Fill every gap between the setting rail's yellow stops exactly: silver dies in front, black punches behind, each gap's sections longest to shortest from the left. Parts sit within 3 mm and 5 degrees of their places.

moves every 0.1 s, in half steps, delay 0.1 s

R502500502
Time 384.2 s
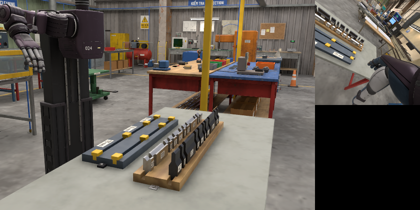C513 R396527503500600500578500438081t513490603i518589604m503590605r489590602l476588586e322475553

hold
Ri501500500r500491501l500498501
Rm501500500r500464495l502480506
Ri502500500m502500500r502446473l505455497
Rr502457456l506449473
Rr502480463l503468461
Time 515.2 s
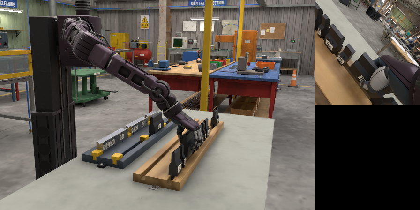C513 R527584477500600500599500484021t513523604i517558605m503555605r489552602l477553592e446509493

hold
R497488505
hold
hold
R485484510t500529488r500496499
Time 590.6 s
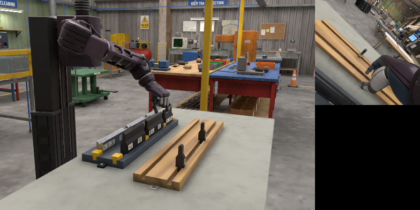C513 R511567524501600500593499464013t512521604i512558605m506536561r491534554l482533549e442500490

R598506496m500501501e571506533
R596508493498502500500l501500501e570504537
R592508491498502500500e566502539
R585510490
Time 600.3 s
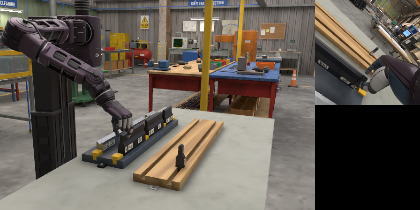C513 R474574481503600499591497459014t513521604i513558605m505537560r492534552l482533547e392498489

R542458482500498502500m500500502r500500503l500500501
R570474468r500500502
R589490457500498502500r500500502l501500501
R597500454m500500501l501500501
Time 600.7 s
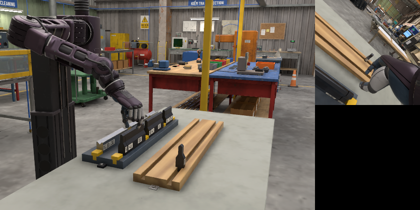C513 R487567474501600499592498461014t513521604i513558605m505537561r492534554l482533548e403497486

R599504454500500502500m500500501r500499501l500500501
R601506454l500500501
R597510454498498500500l500500501
R591512457
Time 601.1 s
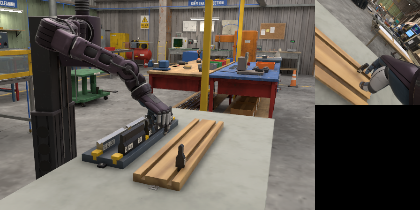C513 R508569464500600500592500461014t513521604i513558605m505537562r492534556l482533549e426499486

R572510468
R550510479
R525506490
R506500497
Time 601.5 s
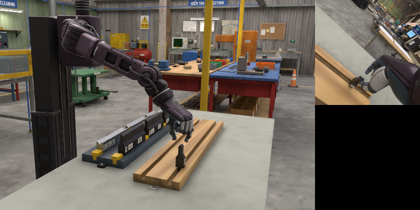C513 R520572459500600500592500462014t513521604i513558605m505537562r492534556l482533549e440503490

hold
hold
hold
hold
R496498503
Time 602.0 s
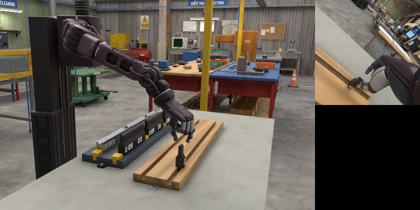C513 R520571458500600499592500462014t513521604i513558605m505537562r492534556l482533549e440503490

hold
R497498505
hold
hold
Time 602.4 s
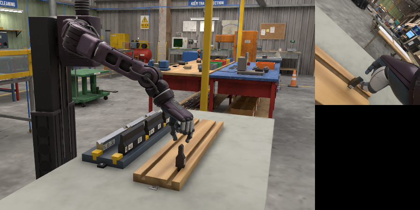C513 R519571458500600499592500462014t513521604i513558605m505537562r492534556l482533549e439503490

R498498502
R498504502
R498518502
R499530504t500504500i500495500
R498536502
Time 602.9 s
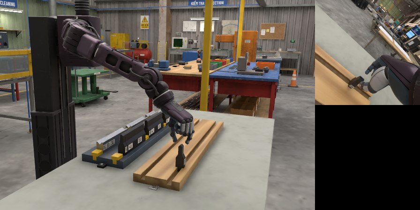C513 R519574458500600499592500462013t513521604i513557605m505537562r492534556l482533549e440505490

R498532502t500504500i500494500
R499522504t500504500i501494500
R498510502i501494500
Rt500504500i501494500
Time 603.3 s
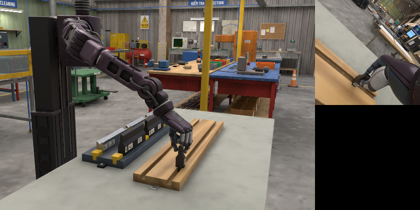C513 R519581458500600500592500462005t513526604i513551606m505537562r492534556l482533549e442508491

Rt500504500i500500499
Rt500502499i500495498
Rt500506498i501491497m500500499r500500499
Rt501510496i502486495m500500497r500500497l500500498
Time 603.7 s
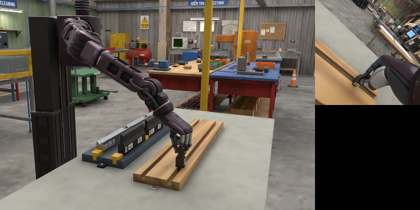C513 R519581458500600499592500462003t513528604i513549605m505537562r492534555l482533549e442508491

Rt501511496l501500498
Rt501512496m500500497
Ri502488496m500500497r500500498l501501498
R497496506r500500498l500500498
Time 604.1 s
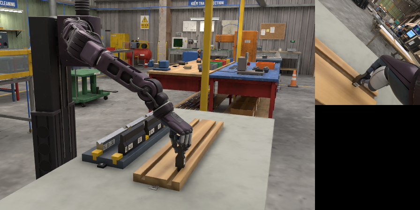C513 R519581458500600499592500462002t513528604i513547605m505537558r492533552l483533547e442508491

Rm500500497r500500498l500500498
Rr500500498l500500498
hold
Rm500500498r500500498l500500498
hold
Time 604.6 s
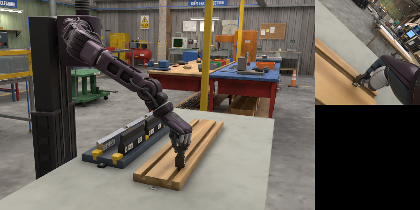C513 R519581458500600499592500462002t513528604i513547606m505537555r492533549l482534544e442507491

R498494502
R498488502m500501498r500501499l500501499
R499480504e499488496
R499474504e495482497
R497472505
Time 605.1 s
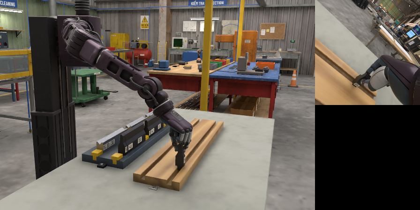C513 R519578458500600499592500462003t513528604i513547606m505538553r492534548l482534543e441505491

R497474505r499501499l500501500
hold
R501492504
hold
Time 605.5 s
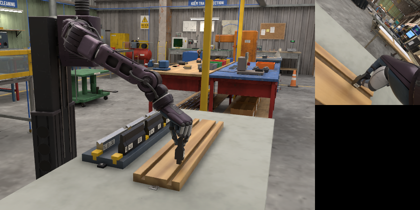C513 R519575458500600499592500462003t513528604i513547606m505538553r491535547l482535543e440504490

hold
R485488508
R470480514500502498500
R448470521
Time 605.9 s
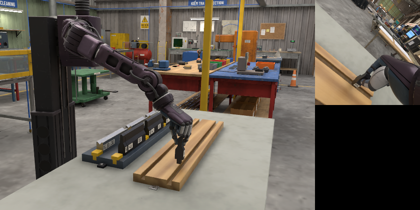C513 R517573459500600499592500461003t512528604i513547606m505538553r491535547l482536543e436502488

R429468530
R416472534
R410480535
R408492533500502500500
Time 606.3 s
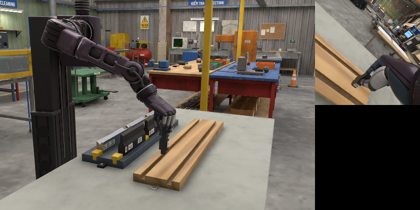C513 R502568465502600499592498461003t512528604i513547606m505538553r491535547l482536543e416498485

R408500533
R412506534
R418508534e423498515
R431510530502500500500e440502516
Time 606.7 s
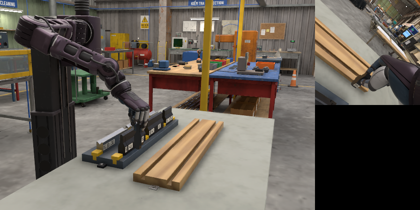C513 R483568471502600498591498460003t512528604i513547606m505538553r491535547l482536543e398497487

R445512526e451498513
R460508520e469496510
R474506514e481498507
R489502508e490500503
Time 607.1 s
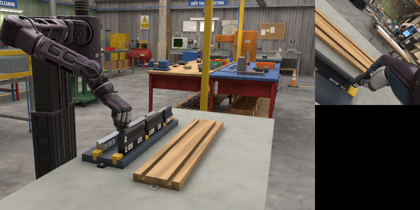C513 R472570476503600499591497460003t512528604i513547606m505538553r491535547l482536543e389496490

R497502505
hold
hold
hold
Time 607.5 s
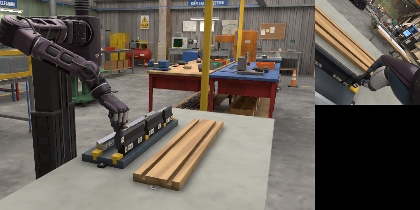C513 R471571476502600499591498460003t512528604i513547606m505538553r491535547l482536543e389497490

hold
R502500502
hold
R502500502498502500500
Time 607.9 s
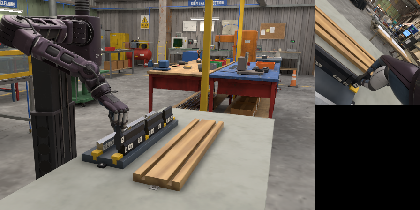C513 R471571476502600499591498460003t512528604i513547606m505538553r491535547l482536543e389497490

hold
R500498502500500500500
hold
R501500504502500498500
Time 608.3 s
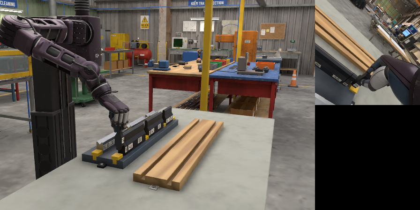C513 R472571476502600499591497459003t512528604i513547606m505538553r491535547l482536543e389497490

R501502508503502495500
R501504510
R503504510
R503504508500500498500
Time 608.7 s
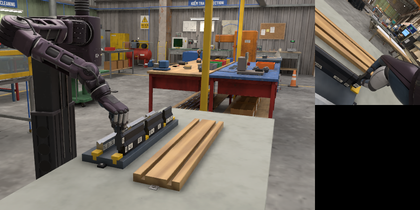C513 R472572477504600500591496458003t512528604i513547606m505538553r491535547l482536543e389497490

R503506504
R500506502
R501508504
R501508504
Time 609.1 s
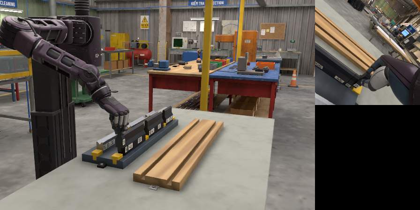C513 R472573477505600500591495458003t512528604i513547606m505538553r491535547l482536543e390498490

R500508502
R500510502
R500512502
R500496500
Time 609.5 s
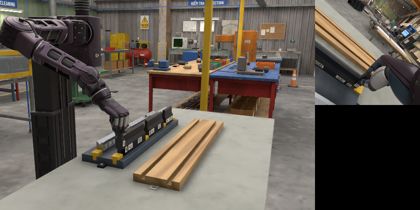C513 R472575478506600500591495459002t512528604i513547606m505538553r491535547l482536543e390498489

hold
hold
hold
R501498504
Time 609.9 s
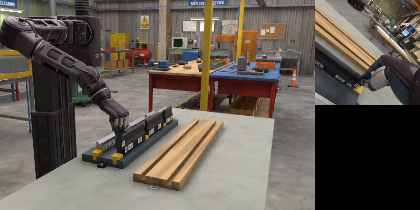C513 R472575477505600501591496458002t512528604i513547606m505538553r491535547l482536543e390498490

hold
R500496502
R500492502
R500490502t503511497r500501500
